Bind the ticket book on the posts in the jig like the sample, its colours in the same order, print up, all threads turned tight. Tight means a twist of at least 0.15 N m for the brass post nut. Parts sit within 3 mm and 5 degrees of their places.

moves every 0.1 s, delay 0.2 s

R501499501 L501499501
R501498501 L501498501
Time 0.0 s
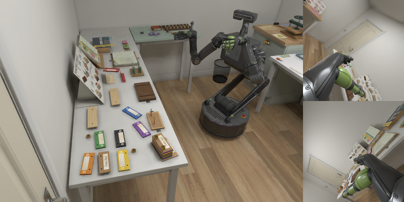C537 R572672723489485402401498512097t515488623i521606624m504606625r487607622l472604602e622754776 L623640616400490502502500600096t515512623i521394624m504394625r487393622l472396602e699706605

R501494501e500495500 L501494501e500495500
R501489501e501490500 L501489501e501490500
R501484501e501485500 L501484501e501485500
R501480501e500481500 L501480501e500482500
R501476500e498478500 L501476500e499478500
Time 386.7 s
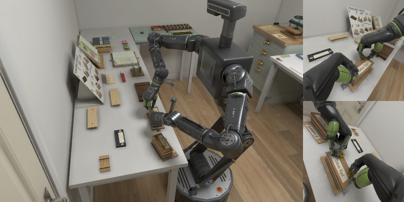C537 R503710521500600500429500429014t512529624i524558626m505557625r490543556l478542551e511641612 L514712500515571569598500478000t516460624i523450625m505457619r490459560l479460555e581666405

R500498500500515500500
R500498500500515500500
R500499500500510500500
Rt509526491i497487495
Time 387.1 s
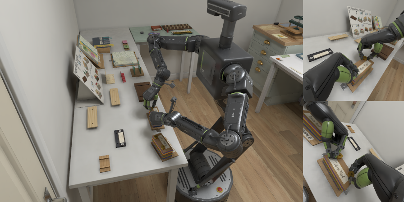C537 R503710521500600500418500443014t513529624i524557625m505558625r490543556l478542551e510643609 L514712500515571569598500478000t516460624i523450625m505457619r490459560l479460555e581666405

hold
hold
R500498500500506500500t511529489i497485494m500488494
R500498500500512500500t511530488
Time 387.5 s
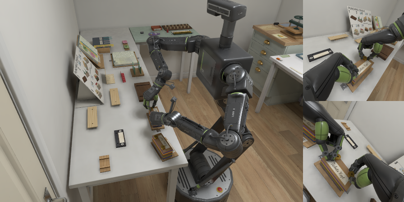C537 R503710521500600500415500448014t512529624i524557625m505558625r490543556l478542551e510644608 L514712500515571569598500478000t516460624i523450625m505457619r490459560l479460555e581666405

R501499499500514500500e496502486
R500499499500513500500i496485493 Lm501494505
R500498499500508500500
R500499500501504500500t514530488
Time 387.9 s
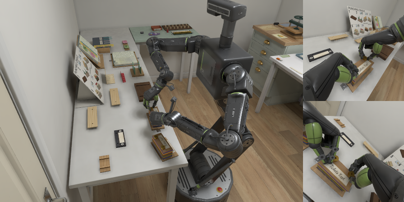C537 R503710521500600499407500462013t511530624i525557625m505557625r490543556l478542551e509645605 L514712500515571569598500478000t516460624i523450625m505457619r490459560l479460555e581666405

hold
hold
R500498500500506500500 Lt499496499
R500498500500512500500t516530488i496485494m500487494
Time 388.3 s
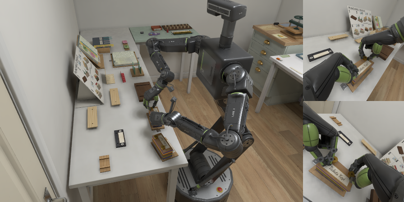C537 R503711521500600500406500467013t510530624i525556625m505557625r490543556l478542551e508645603 L514712500516571569598500478000t516460624i523450625m505457619r490459560l479460555e581666406

R500498499500514500500
R500499499500513500500i495483493m501489494
R501499498499508500500t516530488i495482492m501493496
hold
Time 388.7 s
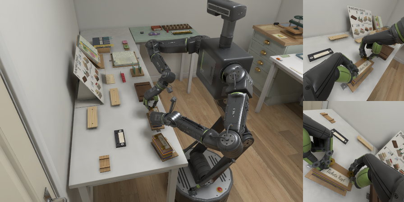C537 R503710522500600500401500485011t511530624i525558626m505554624r490543556l478542551e508648599 L514712500515571569598500478000t516460624i523450625m505457619r490459560l479460555e581666405

hold
R501500496500506499500i493481491
R501500496500512499500
R502500496500514500500t517531487
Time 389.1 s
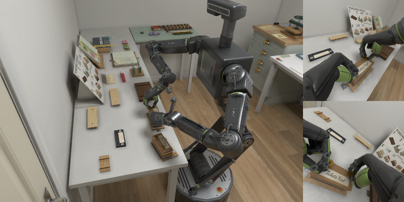C537 R503710522499600500401499488011t512530624i526558626m506554624r490543556l478542551e508648598 L514712500515571569598500478000t516460624i523450625m505457619r490459560l479460555e581666405

R502499495499513500500i503483493m500496498e499505484 Lm501493506
Rt516529488m500500501e499501488
R501500493499502500500t515527489m500496498
Rt505526490i500483494
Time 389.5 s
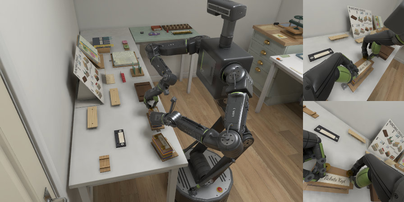C537 R503710523500600501400500508007t513532624i520559626m505549621r490543556l478542551e507650593 L514712500515571569598500478000t516460624i523450625m505458619r490459560l479460555e581666405

Lt499496498
Rt505518494i498487496
Rt506503500i498497499m500499500
Rt507492503i499503500m500501500
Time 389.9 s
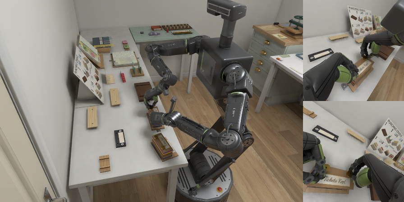C537 R503710523499600500400499509000t506539622i525558626m505547620r490543556l478542551e507651593 L514712500515571569598500478000t516460624i523450625m505459619r490459560l479460555e581666405

Rt507489503i499505500m500503500
Rt507489502i500506500m500505500
Rt509487502i500509500m500515503r500500503l501498503
Rt509490501i500506500m501519504r500499504l500499503
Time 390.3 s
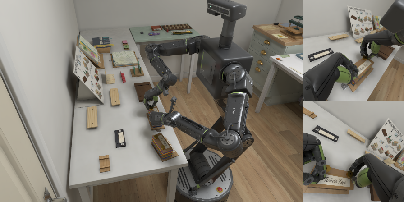C537 R503710522499600500400499509009t507532623i523562626m505550620r490543556l478542551e507650592 L514712500515571569598500478000t516461624i523450625m505459619r490459560l479460555e581666405

Rt505495501i500503500m501520504r500498507l500499504
Rt501502500m501508502r500500504
Rm500500501r500500504l501498504
R501499502500497499500i501500500
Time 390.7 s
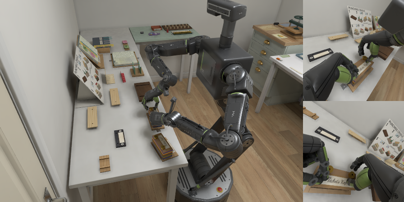C537 R503710520499600500400499508034t516521625i523568626m506571625r490541562l478541555e507651591 L514712500516571569598500478000t516460624i523450625m505458619r490459560l479460555e581666406

R501500501500480499500m500497500r500500502l501499503 Lm500493506
R501500501500461500500m500499500r500500502e503482535
R501499501500452500500
R501499501500449500500r500499501
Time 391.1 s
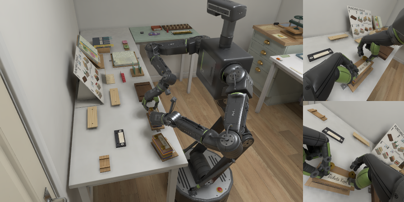C537 R503711521500600500401500489029t515525624i524568626m506568625r490541565l479539559e507650595 L514712500516571569597500478000t516460624i523450625m505458619r490459560l479460555e581666406

R501499501500449500500e510477535
R502500501500451500500
R502499500499458500500
R501499500499465500500e500469500
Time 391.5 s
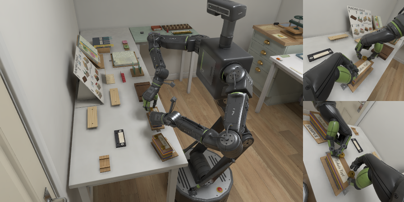C537 R503710521500600501435501424029t515525624i524568626m506568625r490540566l479539559e511640611 L514712500516571569597500478000t516460624i523450625m505458619r490459560l479460555e581666406

R501499500499469499500e496459486
R500499501500473499500
R498498500500478501500e498482488
R500499500500481501500e499510502
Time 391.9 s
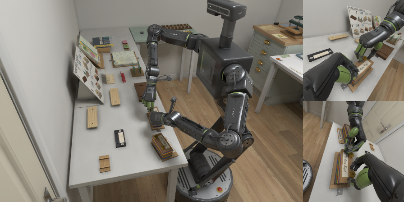C537 R504710521500600500485500401029t515525624i524568626m506568625r490540566l479539559e510622609 L514712500516571569597500478000t516460624i523450625m505458619r490459560l479460555e581666406

R502499500500481500500e500528509
R501499501499480499500
R501500501499485499500e501526507
R501499501500493500500
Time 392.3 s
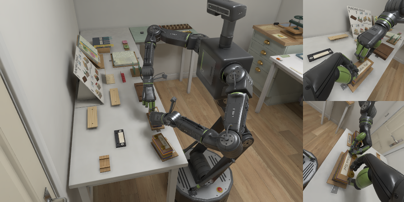C537 R503710521500600500510501401029t515525624i524568626m506568625r490540566l479539559e510627610 L514712500516571569597500478000t516460624i523450625m505458619r490459560l479460555e581666406

hold
hold
hold
hold
R501500500
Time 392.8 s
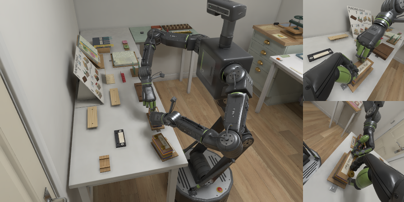C537 R503710521500600500520500402029t515525624i524568626m506568625r490540566l479539559e511633612 L514712500516571569597500478000t516460624i523450625m505458619r490459560l479460555e581666406

R501501500
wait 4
R500500500
Lt500497499
hold
hold
hold
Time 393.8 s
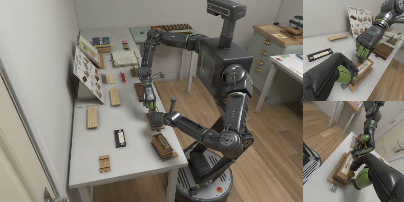C537 R503711521500600500520500402029t515525624i524568626m506568625r490540566l479539559e510634611 L514712500516571569597500478000t517460624i523450625m505458619r490459560l479460555e581666406

R499499501 Lt499496499
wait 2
R501500500
hold
Rt500504500i500494500m500495500
hold
Rt500504500i500493499m500495500
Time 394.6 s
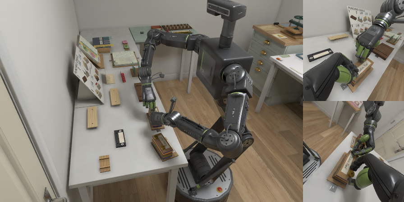C537 R503711521500600500520500402028t515525624i524568626m506568625r490540566l479539559e511634611 L514712500516571569597500478000t517460624i523450625m505458619r490459560l479460555e581666406

Rt500499500i500493499m500495500
Ri500494500m500495500
Ri499500500m500495500
Rt500502500i499499500m500499500
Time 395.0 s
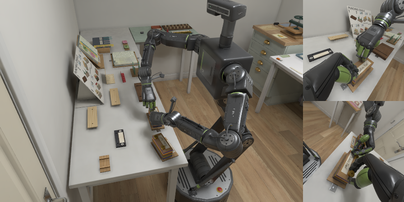C537 R503711521500600500520500402019t515527624i524560626m506561625r490540566l479539559e511634611 L514712500516571569597500478000t517460624i523450625m505458619r490459560l479460555e581666406

Rt501513497i498494497m500495497r500500499l500500499
R500500501500501500500t502521494i498489496m500492495r500500497l501500497
R500499501500506500500t502520494m500491495
R501499501500511500500i498489496r500500497l501501497
R501499500500514500500r500500497
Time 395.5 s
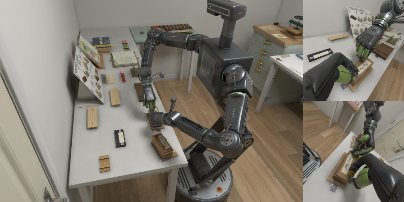C537 R503711521500600500520500402016t515529624i524559625m506559625r490540565l479539558e510634611 L514712500516571569597500478000t517460624i523450625m505458619r490459560l479460555e581666406

R500499500500513500500l500500498
R500499500500508500500t504519494r500500497l500500498e499490498
Rl500500498
Rt505519494r500501497l500501498
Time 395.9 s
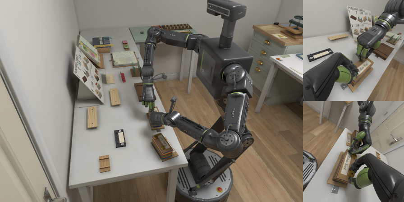C537 R503711521500600500502500400015t513529624i524559625m507559624r490540561l479540555e511629611 L514712500516571569597500478000t517460624i523450625m505458619r490459560l479460555e581666406

Rl500501498
R501499501
R501499501500501500500m499492497r500501498l500501499
R501499500500506501500
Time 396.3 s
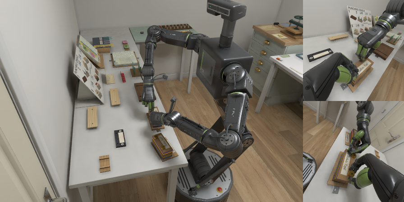C537 R503711521500600500499500400016t514529624i524559625m507559624r490541558l478541552e511628611 L514712500516571569597500478000t517460624i523450625m505458619r490459560l479460555e581666406

R501499500500511501500
R500499500500513500500r500502499
R500499500500513500500
R500499500499509500500e501504503
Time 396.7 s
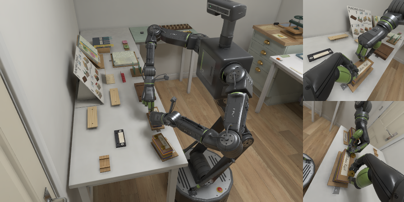C537 R503711521500600500489500401015t515529624i524559625m506559625r490542556l478542551e511627611 L514712500516571569597500478000t517460624i523450625m505458619r490459560l479460555e581666406

hold
Lm501492506
Rm499491496
R500499500500501500500
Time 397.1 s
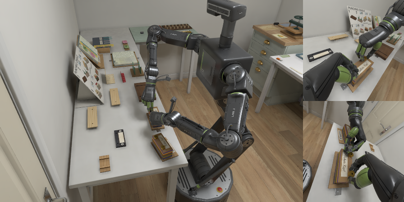C537 R503711521500600500478500402015t515529624i524559625m506559625r490543556l478542551e511628612 L514712500516571569597500478000t517460624i523450625m505458619r490459560l479460555e581666405

R500499500500506500500t504521493i498489496
R500499500500511500500t504524492i498488496m500490496
R500499500500513500500t503519494i498490497m500492497l500500499
R500499500500513500500
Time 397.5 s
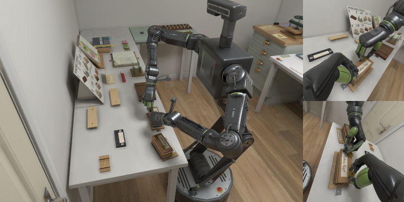C537 R503711521500600500475500403015t515529624i524559625m506558625r490543556l478542551e511629612 L514712500516571569597500478000t517460624i523450625m505458619r490459560l479460555e581666406

R500499500500509500500
Rt503520494
Rt503521493i498489496m500491496
Rt503520494i498490496m500492496
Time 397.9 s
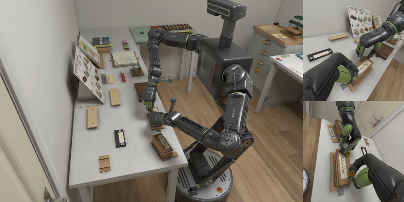C537 R503711521500600500458500409015t515529624i524558625m506558625r490543556l478542550e512634614 L514712500516571569597500478000t517460624i523450625m505458619r490459560l479460555e581666405

R500499500500501500500t504524492i498488495m499490495
R500499500500506500500t503520494i498490496m499492496
R500499500500511500500
R500498500500513501500m500493497
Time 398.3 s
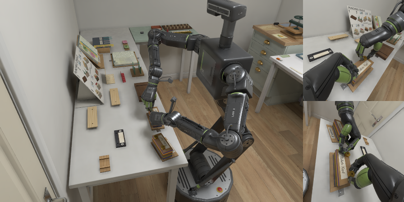C537 R503711521500600500455500411015t515529624i524558625m506558625r490543556l478542550e512635614 L514712500516571569597500478000t517460624i523450625m505458619r490459560l479460555e581666406

R500498500500513501500t503521493i498490496m500492496
R500499500500508500500t503520494m500493497
R500499500500503500500
Ri498491497
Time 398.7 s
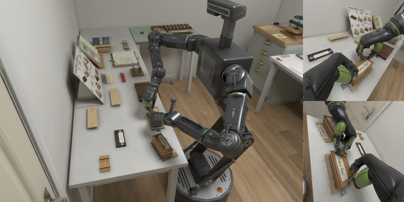C537 R503711521500600500441500419015t515529624i524558625m506558625r490543556l478542550e512639614 L514712500516571569597500478000t517460624i523450625m505458619r490459560l479460555e581666406

Rt504522493i498490497m500492497
R500498500500501500500t504526490i498488495m500490495
R500499500500506500500t505528489i497486494m499489494e499499497
R500499500500511500500m499488494
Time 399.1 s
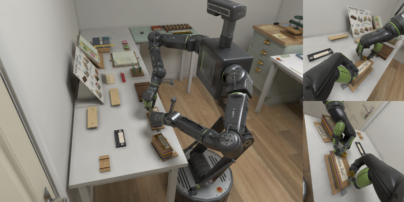C537 R503711521500600500440500420015t515529624i524558625m506558625r490543556l478542550e512639614 L514712500516571569598500478000t517460624i523450625m505458619r490459560l479460555e581666405

R500498500500513500500i497487495m499489495
R500498500500513500500
R500498500500508500500
hold
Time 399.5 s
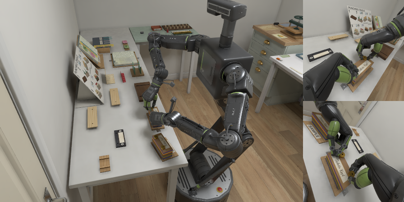C537 R503711521500600500427500432014t514529624i524558625m505558625r490543556l478542550e511641611 L514712500516571569598500478000t517460624i523450625m505458619r490459560l479460555e581666406

R500499500500501501500 Lm501493506
hold
hold
R499498501500506500500
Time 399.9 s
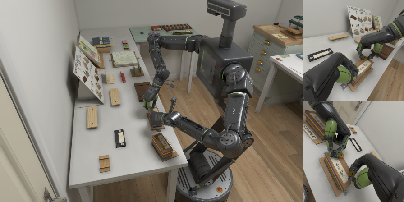C537 R503711521499600500425500434014t514529624i524557625m505558625r490543556l478542550e511642611 L514712500516571569598500478000t517460624i523450625m505458619r490459560l479460555e581666406

R499498501500512500500
R499499500500514500500
R499499500500513500500
R499498501500509500500t509528489
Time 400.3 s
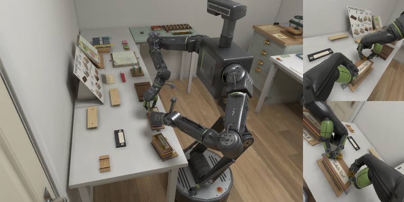C537 R503711521500600500419500442014t513530624i524557625m505559625r490543556l478542550e510643610 L514712500516571569598500478000t517460624i523450625m505458619r490459560l479460555e581666406

hold
hold
R499499501500506500500e498499495
R499499501500512500500t511528489i497487494
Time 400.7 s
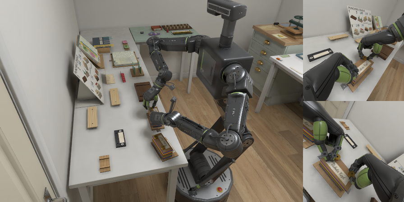C537 R503711521500600500413500450014t511530624i524557625m505558625r490543556l478542550e510645607 L514712500516571569597500478000t517460624i523450625m505458619r490459560l479460555e581666406

R499498501500514500500
R499499501500514500500
R499499501500509500500
Rt513528489i496485494
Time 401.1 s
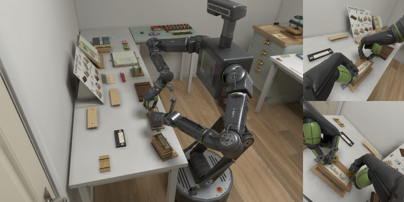C537 R503711521500600500406500467013t511530624i525558625m505557625r490543556l478542550e509647603 L514712500516571569597500478000t517460624i523450625m505458619r490459560l479460555e581666406

Rt513528489m500492496
hold
R500498498500501500500
R500498498500506500500
R500499498500512500500
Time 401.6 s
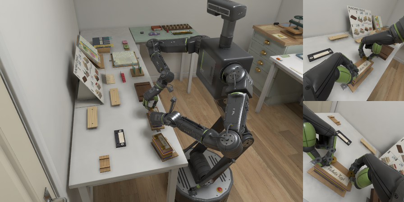C537 R503711522500600500405500470013t512530624i524559625m505556624r490543556l478542550e509647603 L514712500516571569598500478000t517460624i523450625m505458619r490459560l479460555e581666405

R500499498500514500500t513528489i497483493m500494497e497503484
R500498498500513500500
R500498497500508500500t515529489i496483493m500495498
R500499497500504500500
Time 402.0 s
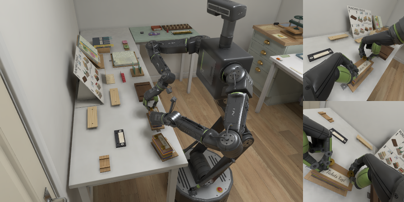C537 R503711522500600500401500485012t511530624i525558625m505554624r490543556l478542550e508648599 L514712500516571569598500478000t517460624i523450625m505458619r490459560l479460555e581666406

hold
Rt517529488i495483492
Rt512521493i496487494m500497498
Rt505508498i499495498m500499499
Rt500499500i501501500m500501500
Rt501497500i501503500m500503500
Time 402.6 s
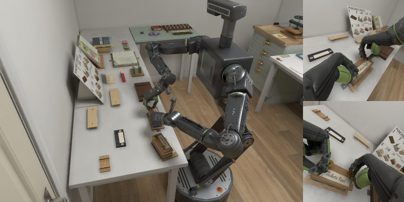C537 R503711522500600500400500490012t510530624i525558625m505555624r490543556l478542550e508649597 L514712500516571569598500478000t517460624i523450625m505458619r490459560l479460555e581666405

Rt502496500i500506500m500505500
Rt505495500i499509500m500512501r500498504l501499503
Rt506496500m501511501
Rt504499500i499504500m501507501r500498507l501498506
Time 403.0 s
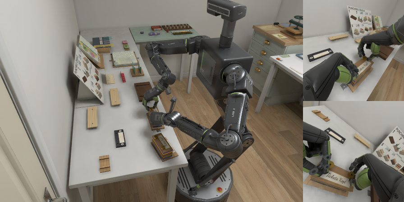C537 R502711521500600500400500490022t510525624i525563625m505559624r490543556l478541551e507649597 L514712500516571569598500478000t517460624i523450625m505458619r490459560l479460555e581666406

R501500501500496500500t502503500r500499504l500499503
R501500501500478500500r500500504
R501500501500459500500r500500502l500500502e506482537
R501499501500450500500r500500502
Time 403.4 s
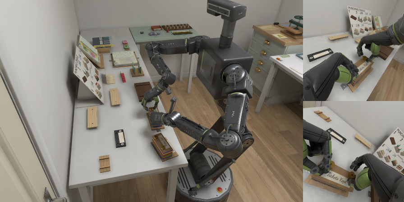C537 R503711521500600500401500484030t515524624i524568625m506568625r490541563l478539556e508649597 L514712500516571569597500478000t517460624i523450625m505458619r490459560l479460555e581666405

R501499501500451500500r500500502
R500498501499469500500l500500502
R500498501499488500500r500499501
R501499500l501500501
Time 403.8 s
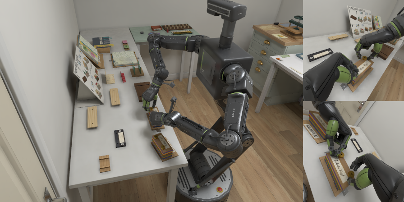C537 R502711521500600500433500426029t515525624i524568625m506568625r490541565l478539558e511641611 L514712500516571569597500478000t517460624i523450625m505458619r490459560l479460555e581666405

hold
hold
R501499501
R502499501
R502500501
